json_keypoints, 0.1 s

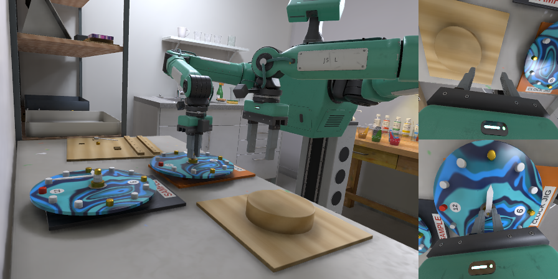R 542 15 66, 0 1 -100, -95 -31 0, 17. L 496 273 135, 0 0 -100, 0 -100 0, 60. Base. Camera 962 800 292, -51 -84 -19, -86 50 8
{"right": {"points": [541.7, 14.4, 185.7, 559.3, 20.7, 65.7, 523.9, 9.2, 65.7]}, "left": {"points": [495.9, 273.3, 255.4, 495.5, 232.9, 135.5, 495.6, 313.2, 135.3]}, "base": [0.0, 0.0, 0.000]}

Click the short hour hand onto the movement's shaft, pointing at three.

{"right": {"points": [541.7, 14.2, 180.3, 551.0, 17.3, 60.3, 531.9, 11.1, 60.4]}, "left": {"points": [496.0, 273.2, 255.3, 495.5, 232.9, 135.3, 495.6, 313.2, 135.2]}, "base": [0.1, -0.1, 0.000]}
